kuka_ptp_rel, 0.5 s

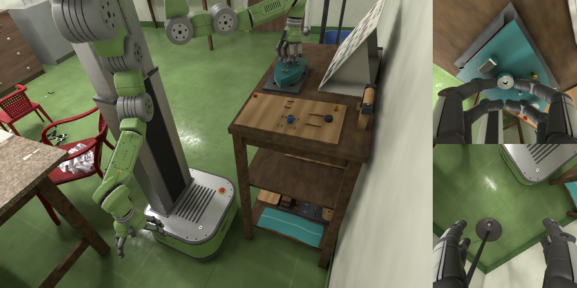R joints 68 -35 39 79 149 99 29, 175 -429 689, 0 0 -100, 60 80 0, 126, tips 18 -74 147, 18 74 147, -18 74 147, -18 -74 147. L joints 40 -10 87 23 127 147 -138, 403 429 923, -10 -21 -97, 76 -65 7, 22, tips 18 20 131, 18 -19 131, -18 -9 127, -18 9 128. Torso joints 733. Base. Camera 692 -651 1483, -42 61 -67, 88 45 -14

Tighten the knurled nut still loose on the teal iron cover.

L: PTP_REL {A1 1.93, A2 -3.56, A3 -8.24, A4 17.98, A5 5.11, A6 1.00, A7 34.47}
L: GRIP(27.7)
L: SET_thumb({thumb_x 0.0, thumb_y 1.6, thumb_z 1.0})
L: SET_index({index_x 0.0, index_y -5.4, index_z 1.6})
L: SET_middle({middle_x 0.0, middle_y -10.2, middle_z 2.7})
L: SET_ring({ring_x 0.0, ring_y 9.8, ring_z 1.5})
